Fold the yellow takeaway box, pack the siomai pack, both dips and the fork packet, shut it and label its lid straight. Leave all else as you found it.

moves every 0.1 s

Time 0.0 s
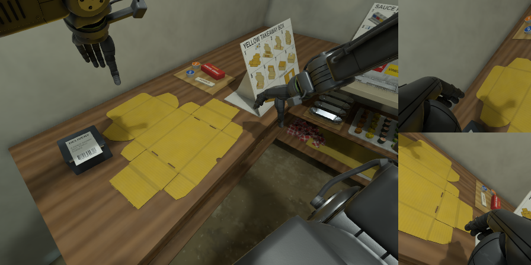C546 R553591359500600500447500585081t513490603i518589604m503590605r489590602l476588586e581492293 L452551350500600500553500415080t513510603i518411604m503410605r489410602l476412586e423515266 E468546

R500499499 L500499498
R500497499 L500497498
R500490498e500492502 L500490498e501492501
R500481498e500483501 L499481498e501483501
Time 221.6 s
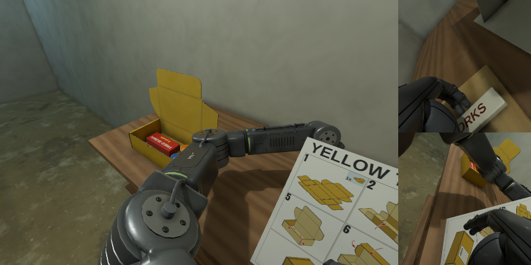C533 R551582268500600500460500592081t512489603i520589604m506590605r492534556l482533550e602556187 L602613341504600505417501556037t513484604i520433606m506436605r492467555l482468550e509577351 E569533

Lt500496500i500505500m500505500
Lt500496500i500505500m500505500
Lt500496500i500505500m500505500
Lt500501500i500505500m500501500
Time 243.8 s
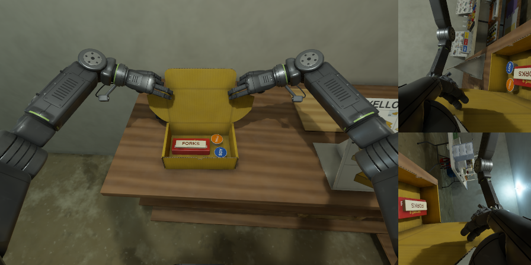C551 R535599374451575543416473453061t513503605i520576605m506576605r492534555l482533550e595577296 L471599374550576543417527548060t513497605i520425605m505424605r492466555l482468550e411577297 E500550

R498503509485509501500e489492511 L502503509485491500500e511488511
R498499499485518501500 L501499499485482499500
R499497491486524502500 L501497491486476498500
R499496488486526502500m499499500 L501496488486474497500m500501500
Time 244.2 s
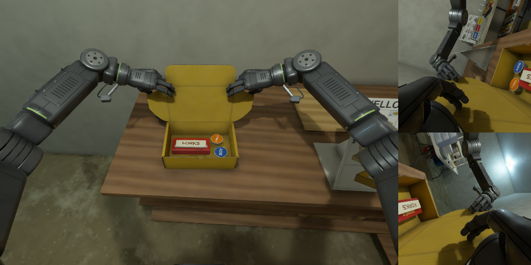C551 R534600375457582538410466472061t512503605i520576605m506576605r492534555l482533550e596576296 L471599375543582538410534528060t512497605i520425605m505424605r492466555l482468550e410575297 E500550

R498496489485526505500 L501496489485474495500
R498497491484525507500 L502497492484475493500t502499500
R497497493484523511500 L503498493484477489500
R497497493484521514500t503500500m498499500 L503497493484479486500
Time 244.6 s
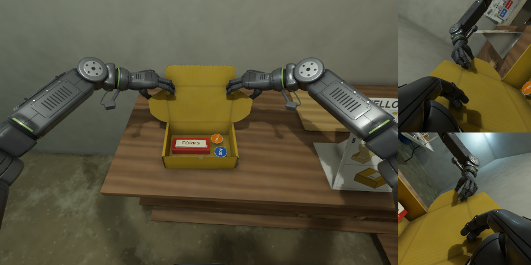C551 R534598372462586534411456511060t510503604i520576605m506576605r492534555l482533550e603576291 L472598372539586533411545489059t511497604i520425605m506424605r492466555l482468550e402576291 E500550

R496498493484520517500t504500500e511503488 L503497493484480484500t503500500
R496498493485519518500m497499500 L504498493484481483500t504500500
R496499494487518520500t504500500 L504498494487482480500m498500500
R495499495490517523500t504500500m498500500 L505499494490483477500
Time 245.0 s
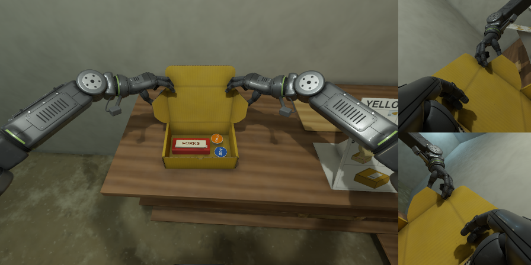C551 R532598370450582528428442539059t511503604i520576605m505574605r492534555l482533550e607578286 L473598370550582528428558461059t511497604i520425605m506426605r492466555l482468550e398578286 E500550

R494500496493516525500t505500500m499501500 L506500495493484475500t505500500m498499500
R493500496495515526500m499502500 L507501496494485474500m499498500
R493501496496515527500m499503501 L507501496495486473500
R493501496497514525500t505501501 L507501496496486475500t505500500
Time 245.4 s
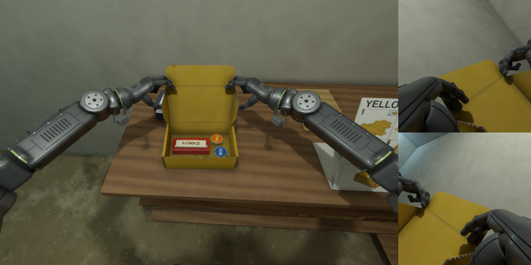C551 R530597369434568533453429553060t512503604i520576605m504574605r492534555l482533550e608586280 L476597369566568532453571447059t512497604i520425605m505426605r492466555l482468550e398587280 E500550

R495501497498510518500m500503501 L505501497498490482500m500497500
Rm500503500 Lt505500501
R499500499 Lt504500501
Rt503501500
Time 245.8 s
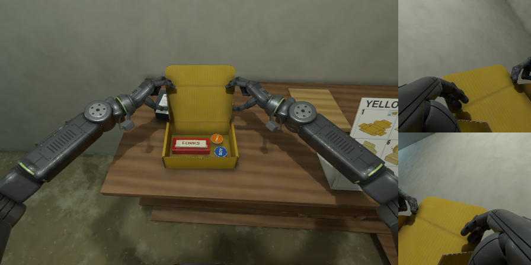C551 R528597369428558538470424558061t514503605i520576605m505576606r492534555l482533550e606593276 L477597369573557537469576443061t514498605i520425605m505424605r492466555l482468550e400594276 E500550

Rt500503500i500499500m501499499l501500499 Lt502499500
Rt499508500i500496500m501496499r500500499l501501498
R502499500500499500500t500515500i499492500m500491499r500500497l501500498 L498499499500501500500t500498500i500504500m500502500
R517496501504492500500t501528496i499486499m500486498l500500498e494507500 L483497500504507500500t499495500i500506500m500505500
R532493503506486500500t504538489i499480497m499480495r500500498l500500498 L468494501506513500500t498495500i500506500
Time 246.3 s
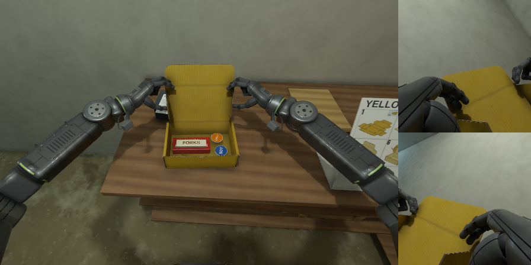C551 R530597369427558536468424556039t512516605i519568605m505567604r492534553l482533548e605594276 L475597369574557536468576444057t514497605i520428605m505426605r492466555l482468550e400595276 E500550

R528494502506487501500t500496500i501500500m500500501l500500499 L471494501505512500500t499495500i500504500m500505500
R515496500t500480503i501507501r500500502l500500501 Lt500495500m500505500
Rt499476504m501510503r500500502l500500502 L495498500t500499500m500501500
R501499498t500490501 Lt501483498i499509499m500508499r500500499l500499499
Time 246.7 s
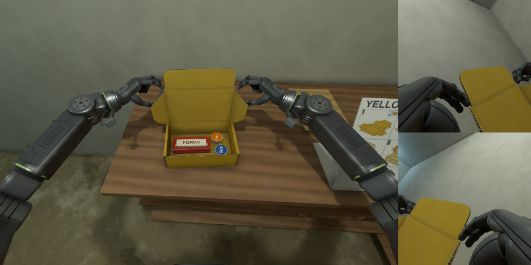C551 R537596369422555531463421548037t513516604i520566605m505565605r492534553l482533548e604596276 L468596369577556530462579451047t513492605i520432605m505431605r492466555l482468550e402596276 E500550

Rr500500502l500500502 Lt500498500i500501500m500501500r500500501l501500500
R500499499
R504498501495498500500 L495499501495502500500r500500501l500500501
R511497505488494500500 L488498505489505500500
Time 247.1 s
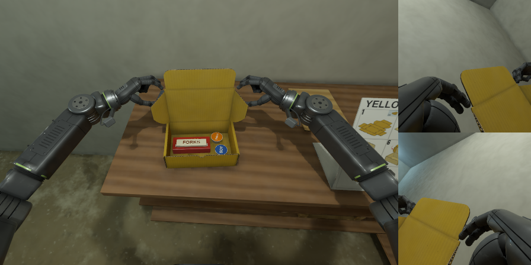C551 R537596370422555530462421549044t512511605i520568605m506567605r492533556l482533550e604595277 L468596369577556529462578450042t513488604i520433605m505433605r492466556l482467550e402596277 E500550

R513498508480493500500 L486498508481506500500
R510499511473495499500 L489499511474505500500
R506501512469497499500 L494501512469503501500
R505501512467499498500 L496501512467502501500
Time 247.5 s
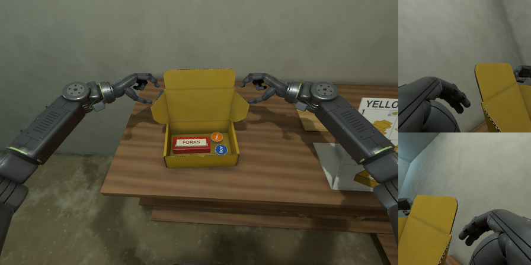C551 R541596372421560510458435564044t513511605i520568605m506567605r492534556l482533550e604587284 L464596372579560511459565436044t513489605i520433605m505432605r492466556l482467550e401588283 E500550

R503502512467499498500 L497502512467501502500
R502502511468500498500e488474526 L498502511467500502500
R497505509469504498500 L503505509469496503500
R492508506470510496500 L509508506470491504500e505480513
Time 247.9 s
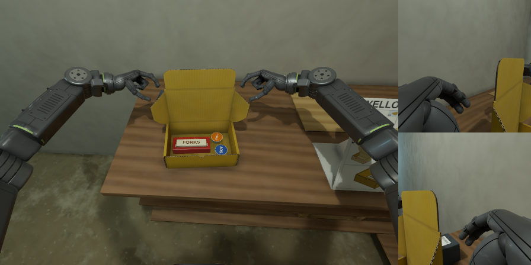C551 R541597376422560482457470585044t513511605i520568605m506567605r492534556l482533550e601578292 L463597376578560482458529414044t513489605i520433605m505432605r492466556l482467550e405580291 E500550

R483508497474510495500 L517509496474490505500
R477506486480508495500 L523506486480492505500
R472504480489510497500 L527505480489489503500
R469504479499516498500 L530504480499484502500
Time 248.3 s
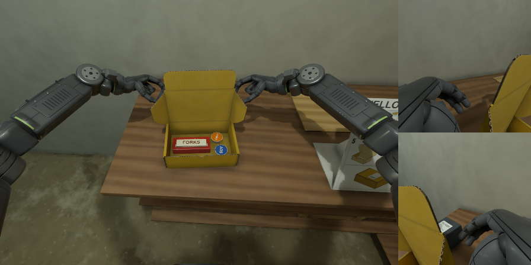C551 R534600373423559475467497594045t512510605i520568605m506567605r492534556l482533550e603574292 L471600373577558475468503405044t512489604i520433605m505432605r492466556l482467550e402575291 E500550

R469504478509516500500t501501500 L531504478509484500500
R471504476518512501500 L530504476518488499500
R478507473523505502500e514504483 L523506473523495498500t503497500
R487510472526499502500t503502500e511517479 L514510471526500498500
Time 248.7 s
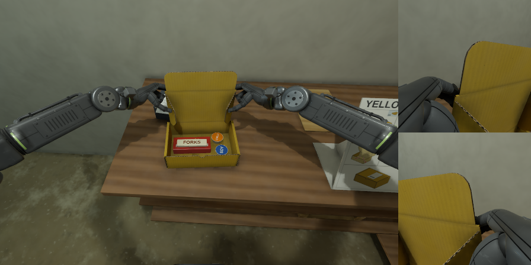C551 R525602367421561498482480596045t511510605i520568605m506567605r492534556l482533550e610573286 L480602366579561498483519403045t511490604i520433605m505432605r492466556l482467550e396574286 E500550

R494513471527495501500e505539471 L506513471528505499500
R498516472528492499500i500498500e496558464 L501515472529508501500t502498500
R499519474529490496500 L499518475529510503500t502498500
R499521477529488495500i500497500 L498520477529511505500
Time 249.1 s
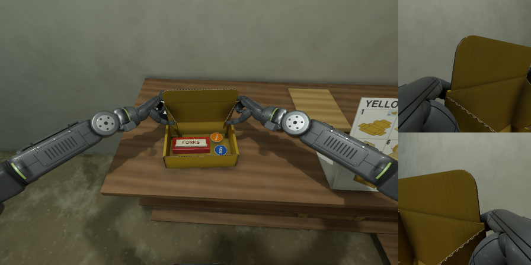C551 R524607358421560512475450583046t514511605i520570605m506568605r492533555l482533550e610588275 L481607358579560512475550417044t513489604i520432605m505432605r492466555l482467550e395589275 E500550

R500517483522490495500i499496500 L498517484522509504500
R500511491513494498500i499495500 L498510491513505502500
Rt499502499 L499504497505502501500t499498500
R499503499501499500500i500494499r499501501
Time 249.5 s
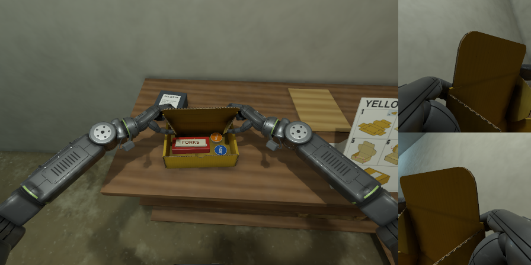C551 R524610354422560518466436569046t514510605i520571605m506568605r492533555l482533550e605600268 L481611354578560518467564431045t514489604i520431605m505432605r492466556l482467550e400601268 E500550

Ri500493499
Rt499503500 Li499502500
Rt499501500i500494500m500502500 Lt498499500i499501500m500498500
R500503499504494495500t499495501i500501501m500507500 L499502498504504504500t498505500i499494500m500493500
